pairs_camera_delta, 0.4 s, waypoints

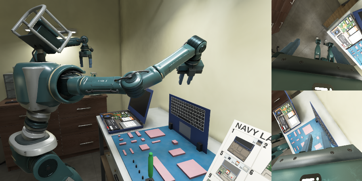R 245 -44 798, 0 67 74, 100 -2 2, 30. L -416 -205 1333, 1 98 21, 79 13 -60, 110. Base. Camera 490, -1 -98 -21

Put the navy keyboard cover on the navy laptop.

R: position x=+0 y=+0 z=-1 rotation rx=+0.1 ry=+0.0 rz=+0.0 | L: position x=+0 y=+0 z=-1 rotation rx=+0.1 ry=+0.0 rz=+0.0 | base forward=-31 left=-39 turn_left=+2.5
